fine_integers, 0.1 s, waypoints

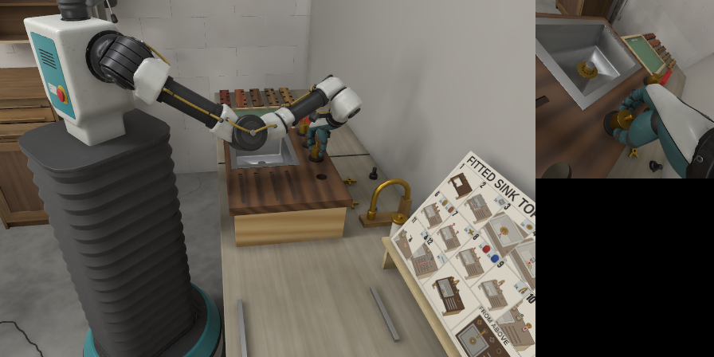R 519 -397 185, -1 0 -100, 35 94 0, 31, tips 15 24 125, 24 70 126, 7 70 126, -10 40 66, -21 39 60. Base. Camera -434 -1026 786, 63 56 -54, 67 -74 1
51900,-39704,18539,-5584,-30785,-13,3106,1482,2387,12476,2362,6958,12593,666,7029,12556,-965,3991,6583,-2148,3931,5952,0,0,0

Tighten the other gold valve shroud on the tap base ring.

51899,-39658,18531,-5975,-30712,-34,1536,1481,2652,12426,2354,6518,12581,665,6760,12542,-966,3994,6597,-2139,3900,5961,-19,11,-7
